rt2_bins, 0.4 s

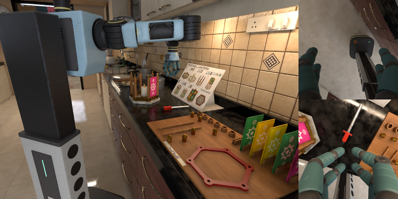R 459 -372 240, 1 1 -100, -47 -88 -1, 12, tips 19 -14 131, 19 14 131, -19 14 131, -19 -14 131. L 378 250 360, 0 0 -100, 0 -100 0, 112, tips 19 66 131, 19 -66 131, -19 -66 131, -19 66 131. Base. Camera -524 -570 415, 89 31 -32, 33 -94 1

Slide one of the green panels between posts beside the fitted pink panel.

0 76 60 127 128 128 113 228 128 128 128 128 128 128 128 128 128 128 128 128 128 128 128 128 128 128 0 128 128 128 128 128 128 128 128 128 128 128 128 128 128 128
